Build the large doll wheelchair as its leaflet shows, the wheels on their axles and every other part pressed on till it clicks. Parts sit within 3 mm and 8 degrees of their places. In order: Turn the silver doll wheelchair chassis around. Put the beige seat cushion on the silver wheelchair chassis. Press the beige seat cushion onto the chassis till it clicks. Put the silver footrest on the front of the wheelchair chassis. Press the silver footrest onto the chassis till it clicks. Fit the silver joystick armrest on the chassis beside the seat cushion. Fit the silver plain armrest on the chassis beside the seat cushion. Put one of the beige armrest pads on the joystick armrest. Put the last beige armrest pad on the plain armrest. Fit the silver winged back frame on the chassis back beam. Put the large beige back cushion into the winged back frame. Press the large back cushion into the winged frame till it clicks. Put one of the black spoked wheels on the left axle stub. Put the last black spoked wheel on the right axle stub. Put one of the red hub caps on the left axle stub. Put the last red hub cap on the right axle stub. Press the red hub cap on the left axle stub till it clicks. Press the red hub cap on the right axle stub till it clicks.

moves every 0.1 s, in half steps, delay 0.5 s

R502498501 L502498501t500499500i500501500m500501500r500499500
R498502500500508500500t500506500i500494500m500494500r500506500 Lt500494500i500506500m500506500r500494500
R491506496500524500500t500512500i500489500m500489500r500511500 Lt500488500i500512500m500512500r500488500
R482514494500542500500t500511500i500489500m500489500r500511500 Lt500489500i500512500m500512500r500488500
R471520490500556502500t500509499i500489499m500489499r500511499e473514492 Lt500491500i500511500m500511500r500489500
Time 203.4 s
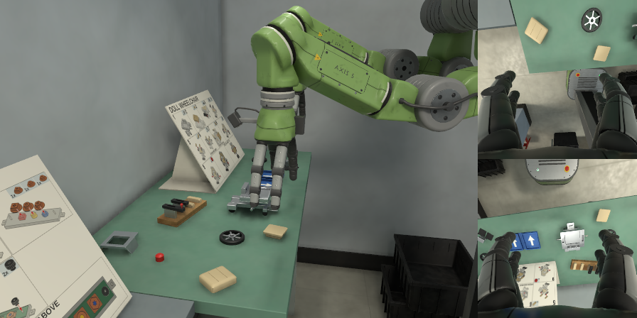C517 R537557496500600500466500406126t518426647i518574647m482574647r482426647e608520512 L519567415500600500534500594126t518574647i518426647m482426647r482574647e592530424

R467530489500564502500t500506500i500496500m500496500r500504500e473512492 Lt500494500i500511500m500511500r500489500
R464538488499570502500t500505500i500496500m500496500r500504500e470518493 Lt500495500i500511500m500511500r500489500e498498500
R464546488498572500500t500499501i500492501m500492501r500508501e467530491 Lt500495500i500511500m500511500r500489500e500496500
R464550488499572502500t500514502i500469499m500469499r500531499e465538492 Lt500493500i500511500m500511500r500489500
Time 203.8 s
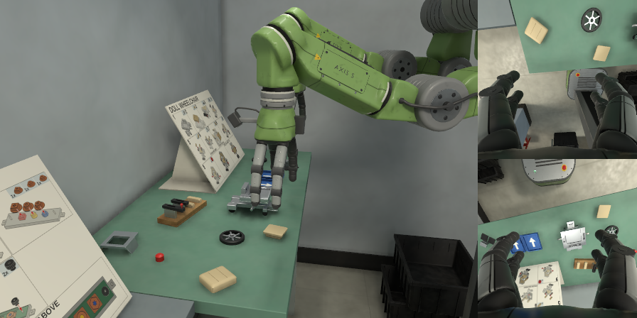C517 R535557496500600500456500410115t518435647i518565647m482565647r482435647e607520512 L520567415500600500534500594114t518565647i518435647m482435647r482565647e592530424

R464556488500572502500t500500499i500499500m500499500r500501500 Lt500492500i500504500m500504500r500496500
R464560488500572502500t500510500i500490500m500490500r500510500 Lt500491500i500504500m500504500r500496500
R466562487499570502500t500495498i500515499m500515499r500485499 Lt500492500i500502500m500502500r500498500
R469564489499564504500i500510499m500510499r500490499 Lt500493500i500518498m500518498r500482498
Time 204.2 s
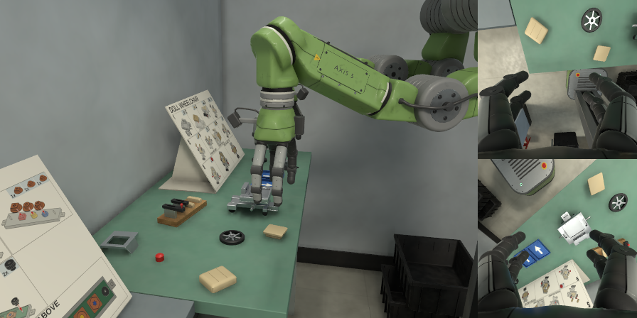C517 R527566493501600500417501445099t518442647i518557647m482557647r482443647e599525509 L519567415500600500534500594091t518556647i518449647m482449647r482551647e592530424

R476556493499552504500 Lt500502500i500502500m500502500r500498500
R483544496499538504500 Lt500500499i500501500m500501500r500499500
R491526498499524502500 Lt500500499i500492501m500492501r500508501
Lt500498500
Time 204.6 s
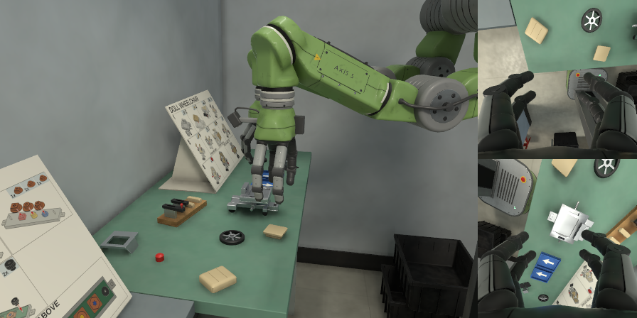C517 R519578490502600500400502493080t518450647i518545648m482545648r482455648e592533507 L519567415500600500533500594074t518546647i518456647m482456647r482544647e592530424

Li500497500m500497500r500503500
hold
hold
hold
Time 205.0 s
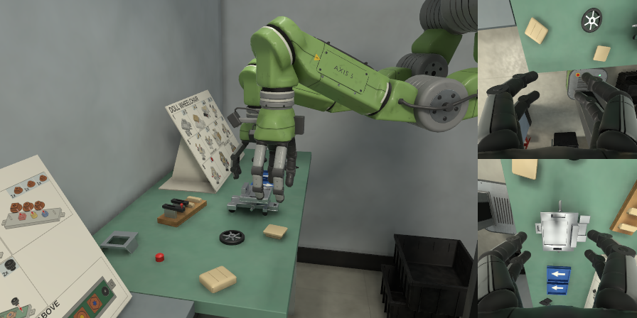C517 R515588489501600500402501522095t518445646i518556647m482556647r482444647e589537506 L519567415500600500534500594068t518544646i518460647m482460647r482540647e592530424

hold
R503498503 L504498501
L505496503
hold
hold
